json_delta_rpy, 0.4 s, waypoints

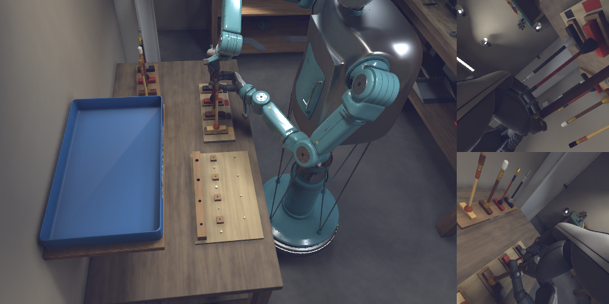R 439 -158 246, 0 0 -100, 26 -97 0, 7, tips 13 35 124, 24 52 124, 7 61 125. L 438 -179 203, 96 -26 0, 26 96 -11, 5, tips 12 -20 126, 20 -38 112, 5 -40 113. Base. Camera 538 928 1104, -10 -63 -77, -99 11 4

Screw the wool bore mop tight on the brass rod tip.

{"right": {"position": {"x": -0.2, "y": -1.1, "z": 1.6}, "rotation": {"roll": 0.0, "pitch": 0.0, "yaw": 0.2}, "grip": 0.14, "thumb": {"thumb_x": -0.7, "thumb_y": -4.1, "thumb_z": 0.2}, "index": {"index_x": -0.4, "index_y": 3.3, "index_z": 0.1}, "middle": {"middle_x": -0.2, "middle_y": 2.5, "middle_z": 0.1}}, "left": {"position": {"x": 0.9, "y": 0.8, "z": -0.2}, "rotation": {"roll": 0.0, "pitch": 0.1, "yaw": 0.2}, "grip": 0.00, "thumb": {"thumb_x": 2.8, "thumb_y": -22.0, "thumb_z": -3.8}, "index": {"index_x": -1.0, "index_y": 7.5, "index_z": -6.1}, "middle": {"middle_x": -1.7, "middle_y": 7.3, "middle_z": -5.3}}, "base": {"forward": 0.0, "left": 0.2, "turn_left": 0.0}}
